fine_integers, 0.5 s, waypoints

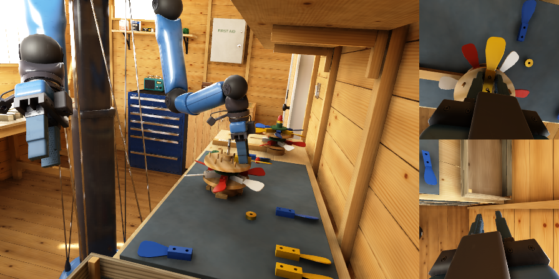R 506 -370 255, 64 -23 -73, 52 -57 64, 30. L 528 187 141, 20 12 -97, 50 -87 0, 30. Base. Camera 1003 -512 432, -64 72 -27, 73 68 8
50568,-37048,25519,22998,10445,7089,2972,52828,18747,14107,-29586,-7837,-3391,2972,0,0,0

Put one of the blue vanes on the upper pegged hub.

52809,-33546,22699,24243,10513,6337,2972,52653,20767,18863,-29483,-8421,-4269,2972,5,-9,0
